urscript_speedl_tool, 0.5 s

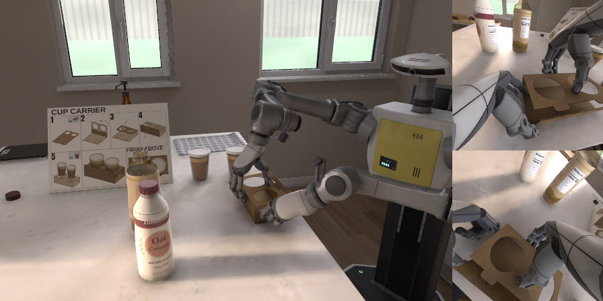R 87 477 923, 30 95 12, -88 32 -36, 71, tips 12 7 134, 25 96 136, 6 94 136, -11 94 131. L 144 520 850, -12 76 64, 95 -10 29, 48, tips 11 -6 134, 18 -92 136, 7 -47 79, -11 -44 70. Base. Camera 540, 0 35 94, 100 1 0

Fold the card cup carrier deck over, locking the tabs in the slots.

speedl(in_tool([0.000, -0.003, 0.000, 0.00, 0.00, 0.00]), a=5) # right
rq_move(86) # right
set_thumb([0.000, 0.000, 0.000]) # right
set_index([0.002, -0.004, -0.002]) # right
set_middle([0.000, 0.000, 0.000]) # right
set_ring([0.000, 0.000, 0.000]) # right
speedl(in_tool([-0.008, 0.007, 0.024, -0.09, -0.02, -0.05]), a=5) # left
rq_move(144) # left
set_thumb([0.000, 0.000, 0.000]) # left
set_index([0.000, 0.000, 0.000]) # left
set_middle([0.000, 0.000, 0.000]) # left
set_ring([0.000, 0.000, 0.000]) # left
set_base([0.000, 0.000, 0.002])
